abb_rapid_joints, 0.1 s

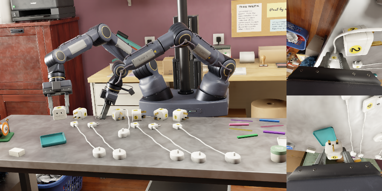R joints 18 44 -2 51 5 57 -48, 680 -403 110, 46 19 -87, -38 92 0, 49. L joints -45 70 12 64 -26 40 -1, 440 -316 16, 17 -39 -91, 92 39 0, 31. Torso joints 410. Camera 1940 283 526, -93 -25 -26, -24 97 -7
T_ROB_R: MoveAbsJ [18.3,43.7,-2.0,50.9,4.7,57.1,-48.3], vmax, fine, tool0;
T_ROB_R: g_MoveTo 49.3;
T_ROB_L: MoveAbsJ [-44.8,69.7,12.4,64.2,-26.1,40.4,-1.3], vmax, fine, tool0;
T_ROB_L: g_MoveTo 30.9;
Set_torso [410.4];

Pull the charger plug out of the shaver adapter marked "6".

T_ROB_R: MoveAbsJ [16.4,49.3,-5.2,44.9,3.8,54.5,-39.9], vmax, fine, tool0;
T_ROB_R: g_MoveTo 39.3;
T_ROB_L: MoveAbsJ [-44.8,69.8,12.3,64.1,-26.1,40.4,-1.3], vmax, fine, tool0;
T_ROB_L: g_MoveTo 0.0;
